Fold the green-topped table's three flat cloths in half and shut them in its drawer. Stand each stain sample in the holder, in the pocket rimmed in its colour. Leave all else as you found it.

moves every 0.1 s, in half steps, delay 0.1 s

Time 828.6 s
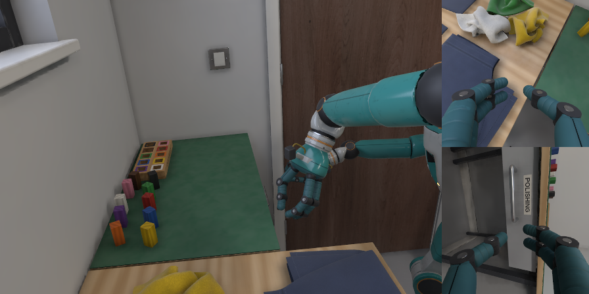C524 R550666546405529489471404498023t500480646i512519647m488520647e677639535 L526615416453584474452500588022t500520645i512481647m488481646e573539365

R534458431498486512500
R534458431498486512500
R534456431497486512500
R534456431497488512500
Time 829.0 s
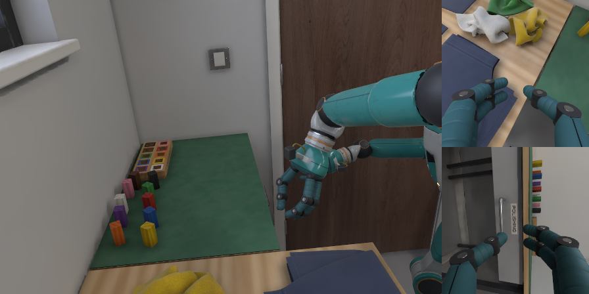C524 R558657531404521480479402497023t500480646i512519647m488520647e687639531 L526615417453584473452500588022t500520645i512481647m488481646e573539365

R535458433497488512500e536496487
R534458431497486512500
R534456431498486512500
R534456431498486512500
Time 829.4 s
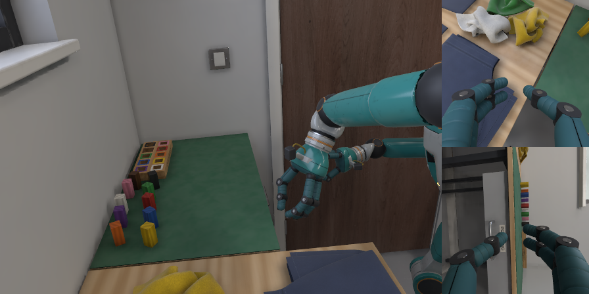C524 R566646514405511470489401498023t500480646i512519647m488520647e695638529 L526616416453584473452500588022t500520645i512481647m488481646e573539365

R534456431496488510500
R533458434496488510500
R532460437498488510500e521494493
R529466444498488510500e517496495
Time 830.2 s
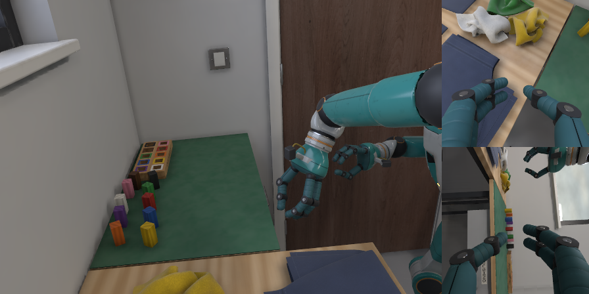C524 R578632492410498457502400501023t500480646i512519647m488520647e704636525 L526615416453584474452500588022t500520645i512481647m488481646e573539365

R500500500
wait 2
B504498499
B511495498
B519491496
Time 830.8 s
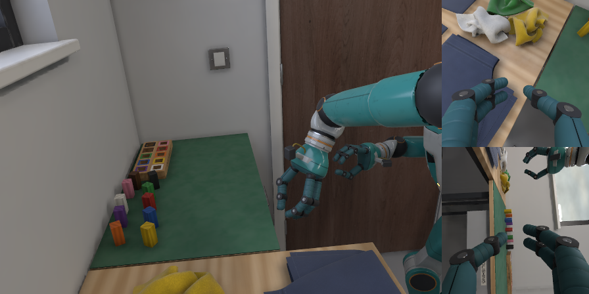C524 R577631492410498457502400501023t500480646i512519647m488520647e704636526 L526615417452584474452500588022t500520645i512481647m488481646e572539365

B527487495
B534483494
B541480493
B547477491
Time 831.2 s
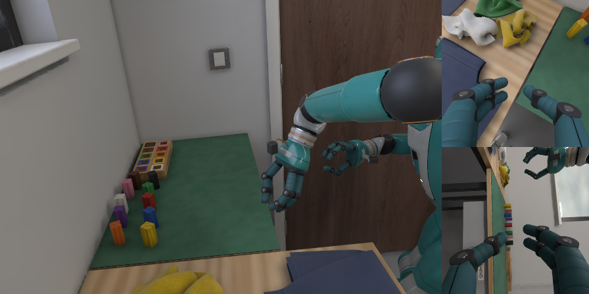C524 R569631501409498458502400501023t500480646i512519647m488520647e696636533 L516615426452584474453500588022t500520645i512481647m488481646e562539374

B552474490
B556472489
B559471489
B562469488
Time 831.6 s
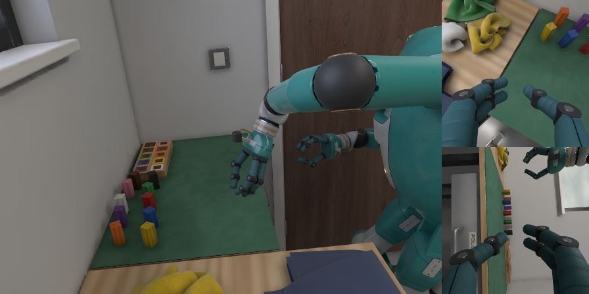C524 R552632520408498461502400501023t500480646i512519647m488520647e680636549 L497615447451584476456500590022t500520645i512481647m488481646e542539394

B563468488
B564468488
B564469488
R500500500 B562470488
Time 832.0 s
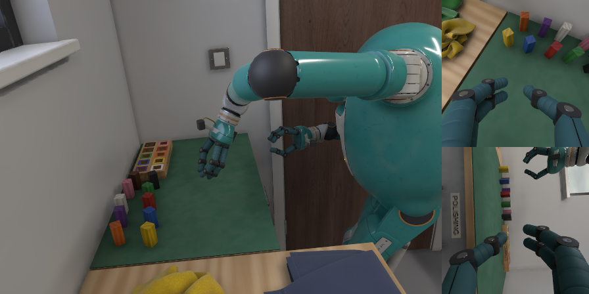C524 R532632545407498464502400501023t500480646i512519647m488520647e661636568 L475615474451584477459500591022t500520645i512481647m488481646e517539418

B559471489
B556472489
B551474490
B546477491
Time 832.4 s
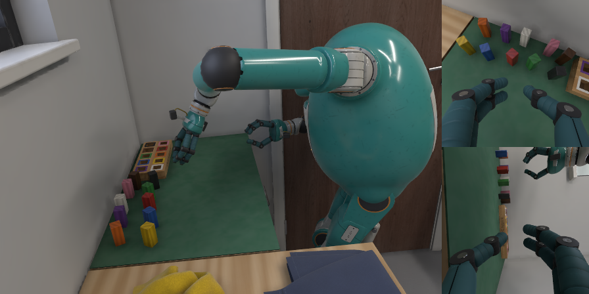C524 R515632565406498467502400501023t500480646i512519647m488520647e643636588 L456616496450584479462501592022t500520645i512481647m488481646e494539442

B540480493
B534484494
B527487495
B519491496
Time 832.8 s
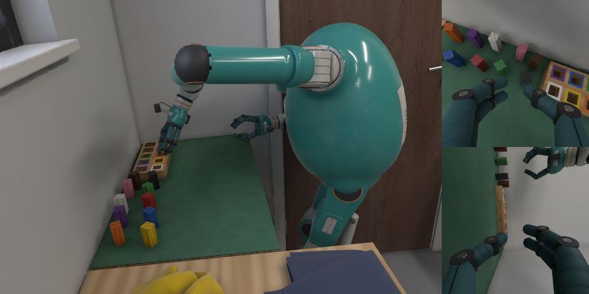C524 R502632584405498469502400501023t500480646i512519647m488520647e631636602 L441616516450584480464501593022t500520645i512481647m488481646e479539460

B511495498
B504498499
hold
hold
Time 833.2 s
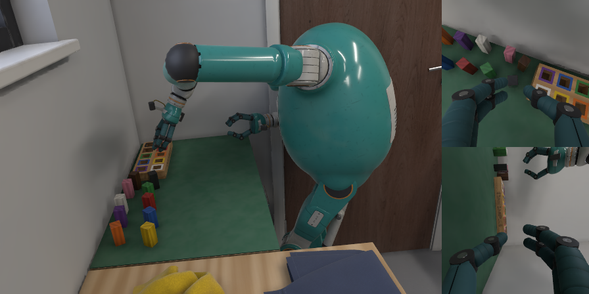C524 R497632591405498470502400501023t500480646i512519647m488520647e628636606 L436616523449584480465501594022t500520645i512481647m488481646e474539465

hold
hold
L497506499500498500500t500506500i500494500m500494500
L494512496500496500500t500509500i500491500m500491500
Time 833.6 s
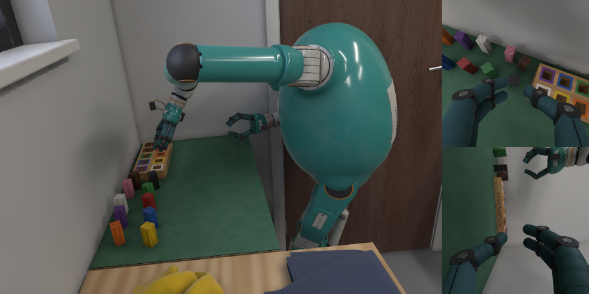C524 R498632590405498470502400501023t500480646i512519647m488520647e628636606 L436615523449584481465500594022t500520645i512481647m488481646e475539465

L490522496500494500500
L484528494500490500500t500504500
L481538491500488500500
L478544490500486500500
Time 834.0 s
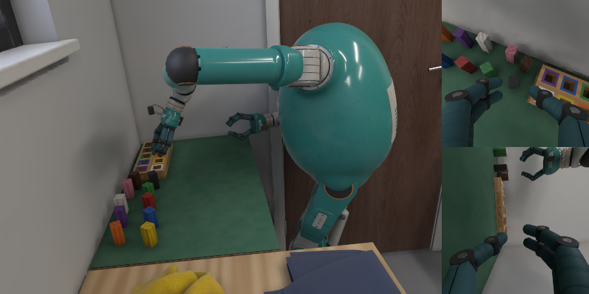C524 R498632590405498470502400501023t500480646i512519647m488520647e628636606 L434619522450584479462501592038t500529645i512473647m488473647e473542467

L479548492500486500500
L482548493501488502500
L489550494
L495550498500498500500
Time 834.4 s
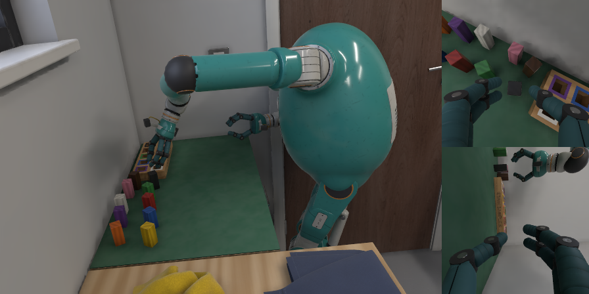C524 R498632590405498470502400501023t500480646i512519647m488520647e628636606 L430630520453584473451501587040t500529645i512472647m488472647e471548470

L498542501
L500532500
L500522500
L500516500
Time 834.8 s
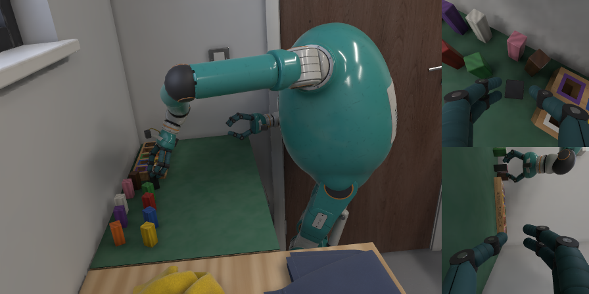C524 R498632590405498470502400501023t500480646i512519647m488520647e628636606 L429639520453584473451501587040t500529645i512472647m488472647e470553472

hold
hold
hold
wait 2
L501500497
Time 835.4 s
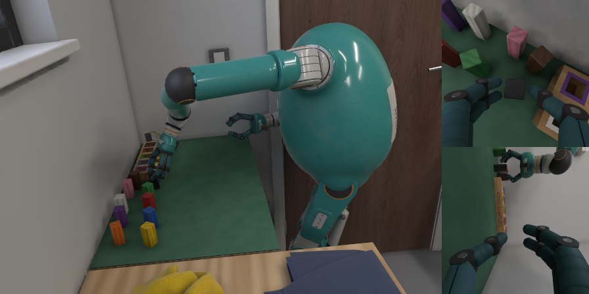C524 R498632590405498470502400501023t500480646i512519647m488520647e628636606 L429641520453584473451501587040t500529645i512472647m488472647e470554472

hold
hold
hold
L500500500503504501500t500495500i500505500m500505500
L500500500503508501500e503490492
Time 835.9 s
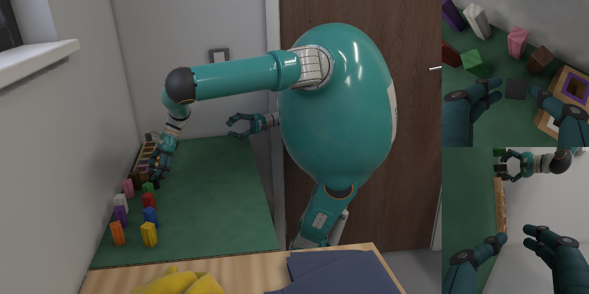C524 R498632590405498470502400501023t500480646i512519647m488520647e628636606 L429641519453584473451500587040t500529645i512472647m488472647e470554472

L499500498500506500500t500495500i500505500m500505500
Lt500495500i500505500m500505500
Lt500495500i500505500m500505500
Lt500495500i500505500m500505500
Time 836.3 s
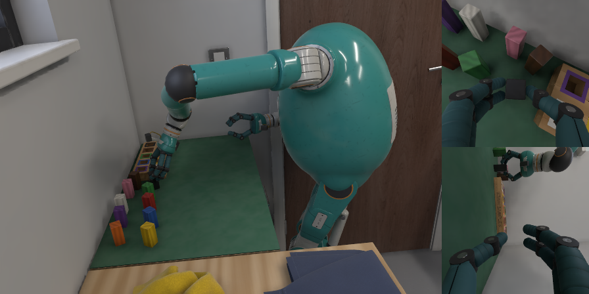C524 R498632590405498470502400501023t500480646i512519647m488520647e628636606 L429641519452584475454500589028t500523645i512478647m488478646e471553471

Lt500499500i500501500m500501500
Lt500494498i500504499m500504499
L500500500t500489496i500507497m500507497
Lt500486494i500510496m500510496
Lt500487495
Li500510497m500511497
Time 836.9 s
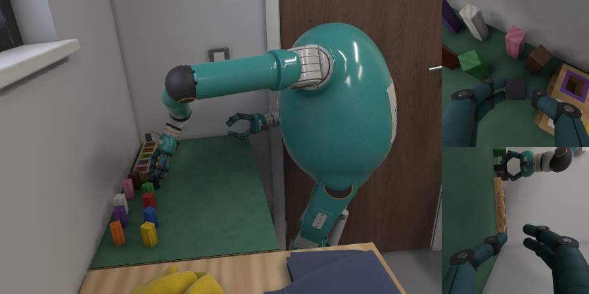C524 R498632590405498470502400501023t500480646i512519647m488520647e628636606 L429641519452584475454500589023t500520645i512480646m488480646e471553471

L500498500
L500490500
L500480500
L500468500500502500500
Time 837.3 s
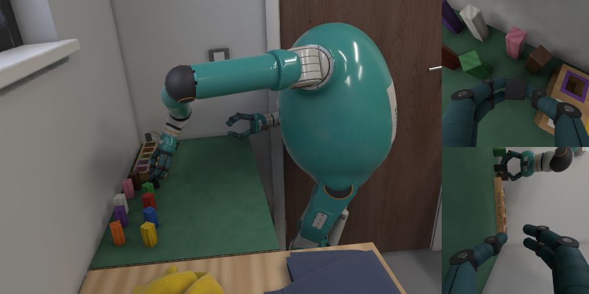C524 R498632590405498470502400501023t500480646i512519647m488520647e628636606 L429640519452584475454500589023t500520645i512480646m488480646e471553471

L501456502
L499448507500502500500
L495448519500504500500
L491464545500508500500
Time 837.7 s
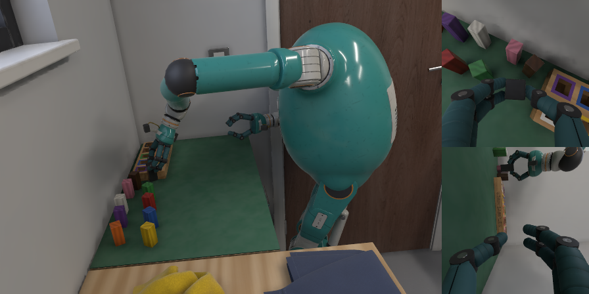C524 R498631590405498470502400501023t500480646i512519647m488520647e628636606 L429631520451584476455500589023t500520645i512480646m488480647e472548469

L486482569500512500500
L484494585500514500500
L484496589500514500500
L484498589500514500500e487504573
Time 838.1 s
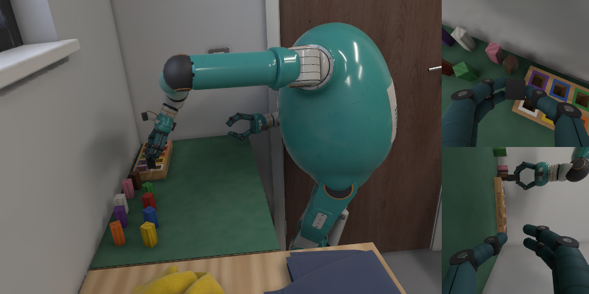C524 R498632590405498470502400501023t500480646i512519647m488520647e628636606 L426626533450584480462500593023t500520645i512480646m488480647e469547477

L481498588500514500500
L481498588501514502500
L484500589501516502500
L484498589500516500500
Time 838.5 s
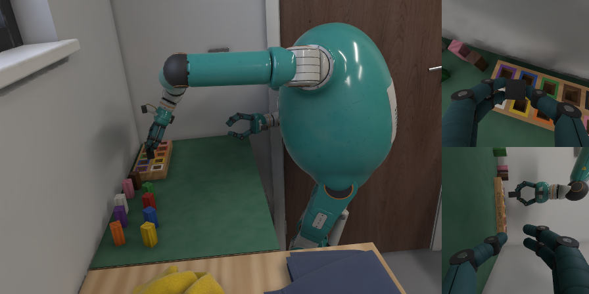C524 R498632590405498470502400501023t500480646i512519647m488520647e628636606 L422626552448584485472500596023t500520645i512480646m488480647e467549493

L482498590500514500500
L481498588501514502500
L483500588501516502500
L483498588501516502500
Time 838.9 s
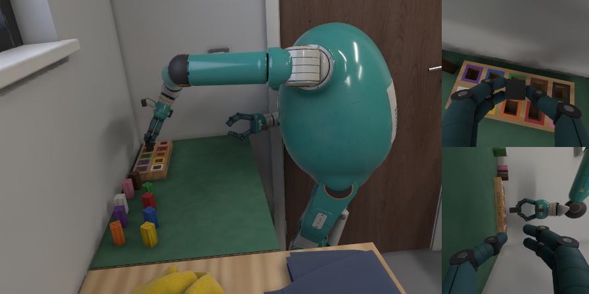C524 R498632590405498470502400501023t500480646i512519647m488520647e628636606 L418626569447584490481500598023t500520645i512480646m488480647e468553509

L483498588500514500500
L485502578500512500500
L488508564501510502500
L490514543501508502500
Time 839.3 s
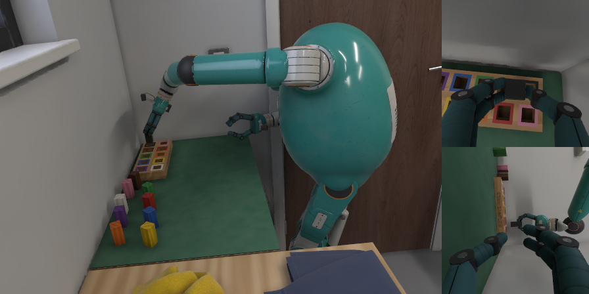C524 R498632590405498470502400501023t500480646i512519647m488520647e628636606 L414626590446584496493500600023t500520645i512480646m488480647e473557525

L494520527
L498520510
L499516503501502502500
L500508500
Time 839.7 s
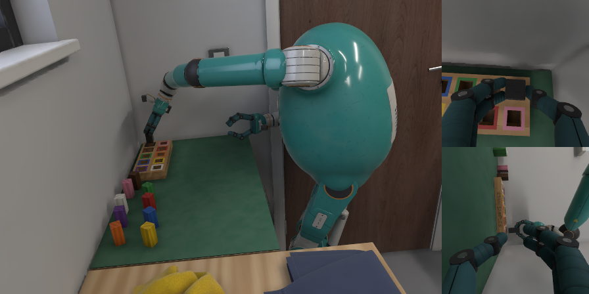C524 R498632590405498470502400501023t500480646i512519647m488520647e628636606 L413630596446584498496500600023t500520645i512480646m488480647e477561533

L500504500
hold
hold
hold
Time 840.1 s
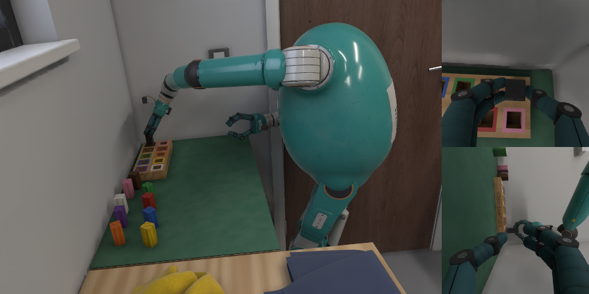C524 R498632590405498470502400501023t500480646i512519647m488520647e628636606 L413631597445584499497500600023t500520645i512480646m488480647e476562533

L498504501501500497500
L494506502
L494508502
L496508502500498500500
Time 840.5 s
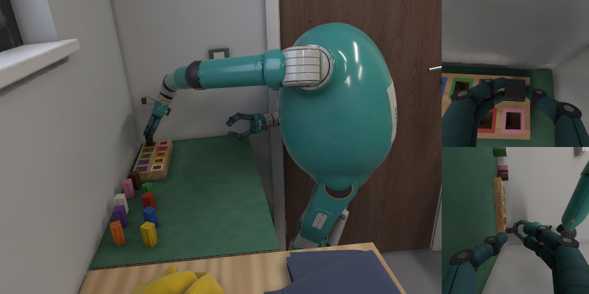C524 R498632590405498470502400501023t500480646i512519647m488520647e628636606 L412632597446584499497499600023t500520645i512480646m488480647e477562533

L498508501
L500510500
L500510500
L500512500
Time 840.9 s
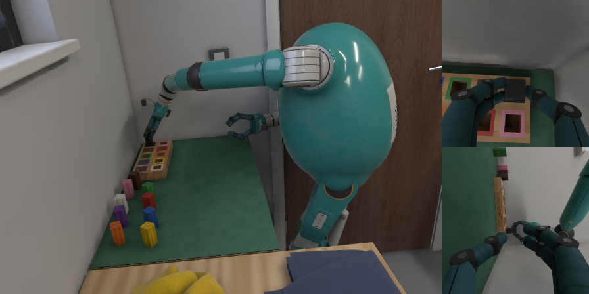C524 R498632590405498470502400501023t500480646i512519647m488520647e628636606 L412634597446584498496499600023t500520645i512480646m488480647e478564535

L500510500
L500510500
L500510500
L500512500
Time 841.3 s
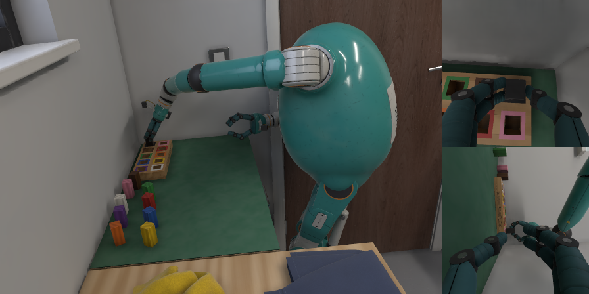C524 R498632590405498470502400501023t500480646i512519647m488520647e628636606 L412636597446584498496499600023t500520645i512480646m488480647e478565535

L500512500
L500512500
L500512500
L500512500
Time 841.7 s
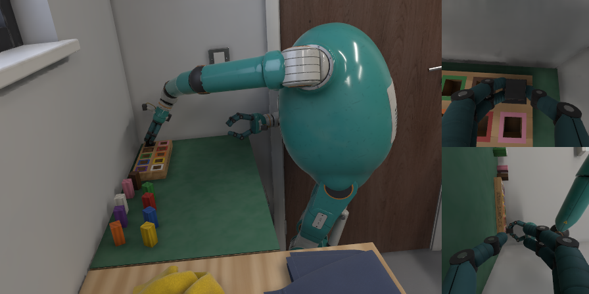C524 R498632590405498470502400501023t500480646i512519647m488520647e628636606 L412638597446584498496499600023t500520645i512480646m488480646e479567536

L502514499
L502500499
hold
hold
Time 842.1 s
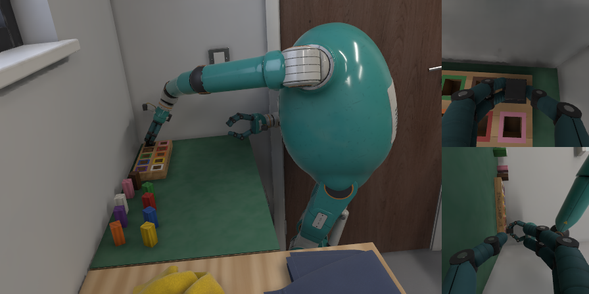C524 R498632590405498470502400501023t500480646i512519647m488520647e628636606 L412638597446584498496499600023t500520645i512480646m488480646e479567536

hold
hold
hold
Lt500494498i500505499m500506498
Lt500501500i500501500m500501500
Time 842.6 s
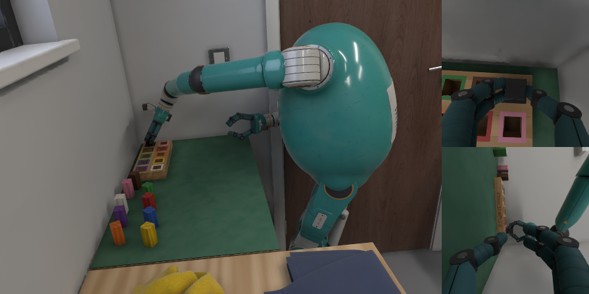C524 R498632590405498470502400501023t500480646i512519647m488520647e628636606 L412638597446584498496499600023t500520645i512480646m488480647e479567536

Lt500501500i500499500m500498500
Lt500502500i500497500m500497500
Lt500503500i500496500m500496500
Lt500506500i500494500m500494500
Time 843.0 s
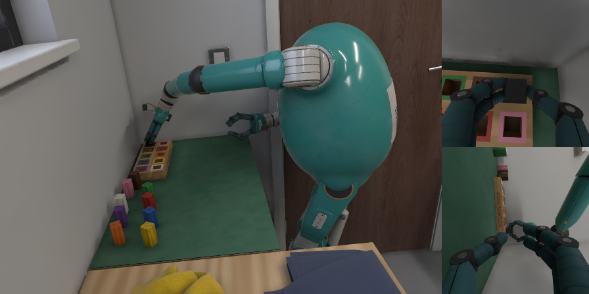C524 R498632590405498470502400501023t500480646i512519647m488520647e628636606 L412638597446584498496499600026t500522645i512479647m488479647e479567536

Li500495500
hold
hold
R500500500 Lt500501500i500499500
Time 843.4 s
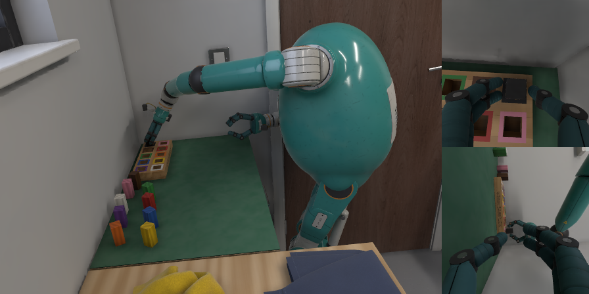C524 R498632590405498470502400501023t500480646i512519647m488520647e628636606 L412638597446584498496499600039t500529645i512473647m488472647e479567536

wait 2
L500492500
L500482500
L500470500
L501464497
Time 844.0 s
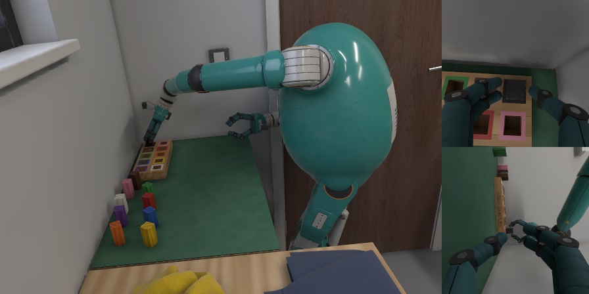C524 R498631590405498470502400501023t500480646i512519647m488520647e628636606 L412636597446584498496499600040t500529645i512472647m488472647e478566536

L501456491500496500500
L501460482500492500500
L500474463500482500500
L500490444500472500500
